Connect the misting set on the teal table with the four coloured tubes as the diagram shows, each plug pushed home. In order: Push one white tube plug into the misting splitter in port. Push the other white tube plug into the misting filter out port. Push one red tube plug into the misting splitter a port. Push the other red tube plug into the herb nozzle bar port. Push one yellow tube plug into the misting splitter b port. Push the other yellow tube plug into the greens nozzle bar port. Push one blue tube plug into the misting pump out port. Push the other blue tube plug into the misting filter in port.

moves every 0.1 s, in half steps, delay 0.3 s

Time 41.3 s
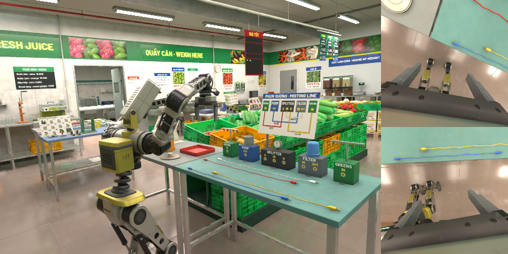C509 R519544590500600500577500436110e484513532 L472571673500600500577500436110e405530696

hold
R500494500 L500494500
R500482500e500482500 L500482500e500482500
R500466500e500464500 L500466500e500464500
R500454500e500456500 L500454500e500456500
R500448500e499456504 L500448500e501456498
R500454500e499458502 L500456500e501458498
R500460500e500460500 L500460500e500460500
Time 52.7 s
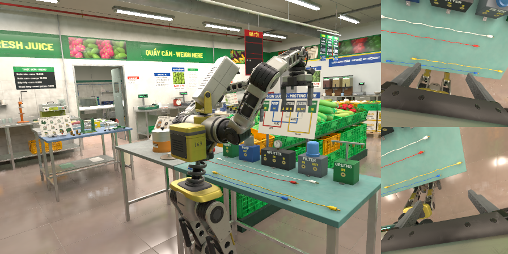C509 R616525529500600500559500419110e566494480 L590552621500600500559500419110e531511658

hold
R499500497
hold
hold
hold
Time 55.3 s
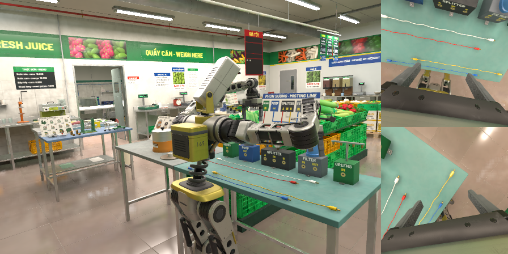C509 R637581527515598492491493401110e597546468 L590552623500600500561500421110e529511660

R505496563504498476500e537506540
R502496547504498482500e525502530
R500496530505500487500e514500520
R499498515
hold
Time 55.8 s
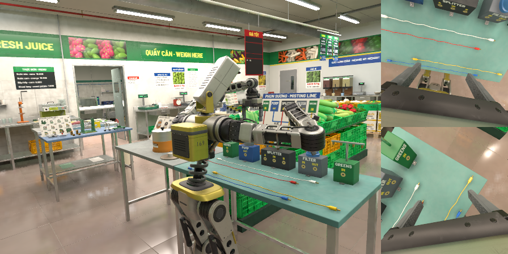C509 R639583548539592494489498401110e612552482 L590552624500600500561500421110e529511660

R499500502500498500500
R500500500
hold
R501504503500502500495 L497506508500496500495
R506510508500506500500 L491518525503490499500
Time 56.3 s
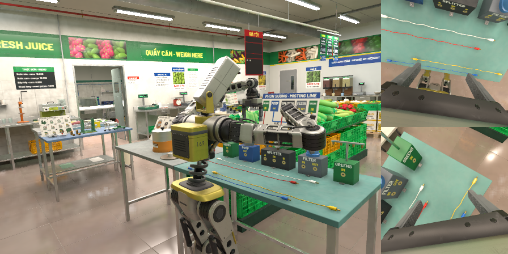C509 R639582550542591495489500401110e612552483 L590552623500600500561500421110e529511660

R511518517500510500488 L483532547506482500486
R517524523500514500500 L473546569509472499500
R520528528500516500489 L469554582511468500490
R521530531500516500500 L465554587511468500500
R521530531500516500490 L465554587509468499490
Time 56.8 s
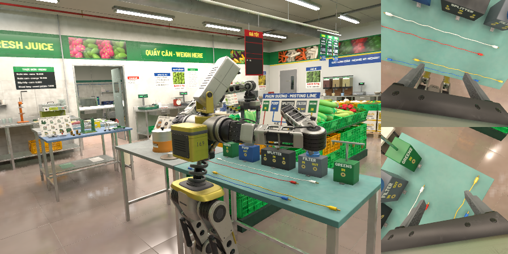C509 R641585552542591493484500401094e614553486 L587557631500600503569502428094e526512664

R521528531500516500500 L466554585509468499500
R520528533500516500490 L467552588511468500490e455518531
R522528533500516500500 L467552588511468500500e457516527
R523528531501518498489 L465552587511468500490e457520525
R522526533503518499500 L465552587511470500500e460524524
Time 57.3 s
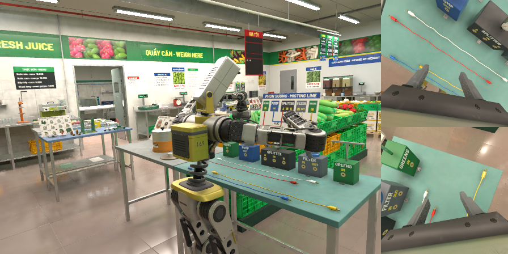C509 R647593561540591486469500405063e620558496 L578572655499599512588507453064e514518676

R520528533502516501490 L465552587511470500490e463526521
R521528531500516500500 L465552587509468499500e464524519
R521528531500516500489 L466552585510468497490
R521528531500516500500 L466554585511466498500
R519530530501516498500 L466554585513466500496
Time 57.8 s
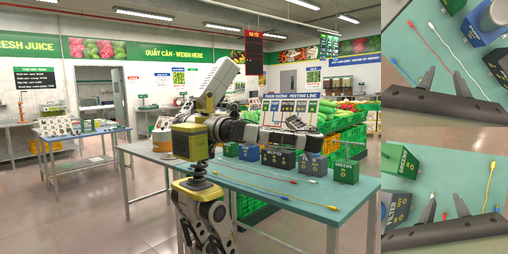C509 R653601570537591481453500412042e624562508 L568587679494598521598510482044e503524683

R518530528501518498500 L466554584513466500500
R517530525500518500500 L468554580511466498500
R515530524500516500500 L468554573511464498500
R514530522500516500500e500506536 L470552566511464500500
R513532517500516500500 L475550559511466500500
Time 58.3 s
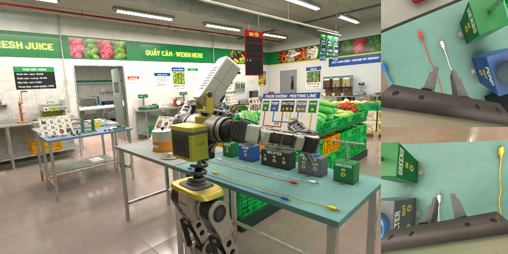C509 R658609578533591474439500421031e625566520 L559602702488595528599508515030e496532687

R511532517503516499500 L478548551511466498500
R508536513503518499500 L480546544513464498500
R506534508500516500500 L486540533511468498500
R504528506500510500500 L490534522509474499500e515528501
R501522503500506500500 L493528513506482500500
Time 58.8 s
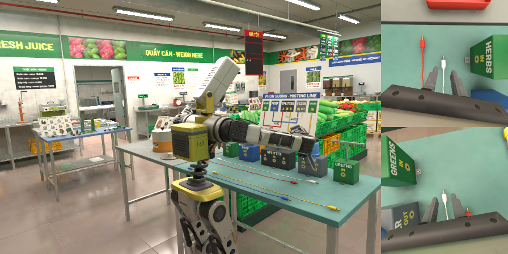C509 R662618583529591470427500431031e625569530 L552616719479592532588504548030e497539688

R500516500 L495524507
R500510500 L499518504
R499504502 L500508500500500500500
hold
hold
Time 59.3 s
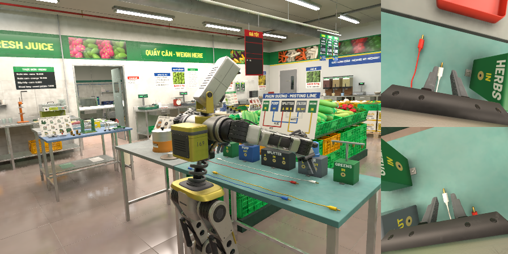C509 R663625584526591467422500437031e624572534 L550624724473590533578500563030e501546688

L500500500
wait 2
R502520501 L498520495500498500500
R502540501500498500500 L498540489
R500548500 L499548491500498500500
R500542500499498497500 L498542495
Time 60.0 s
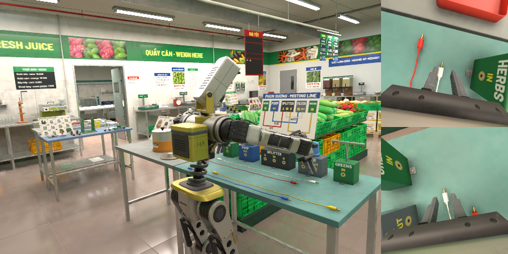C509 R663625584526591468422500437031e623572534 L550625724473590533578500563030e501546688

R500532500 L498530499
R500522500 L500520500
R500512500 L501514498
R500508500 L500508500
hold
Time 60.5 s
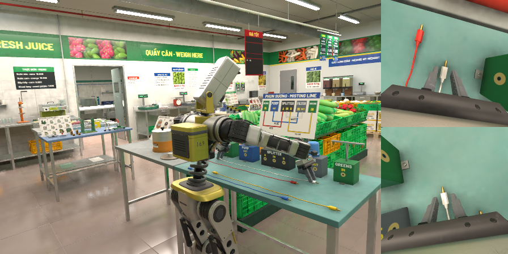C509 R663636584527590467423500436031e622577536 L549636722473590533577500564030e503552688

L500500500
R500500500500500500469 L501500498501500498470
hold
hold
hold
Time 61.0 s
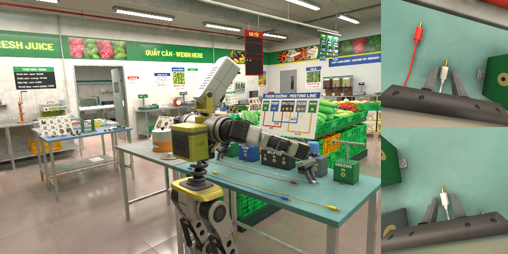C509 R663638584528590467423500436031e621577536 L549637722473590533577500564030e503552688

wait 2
R500490500500494500500 L500482500500502500500
R502482501500488500500 L502462501499508497500
R502478501498478499500e508482484 L505450498500520494500
R501480503498470499500 L508450494500532494500
R503482503497468501500 L514454490498536493500
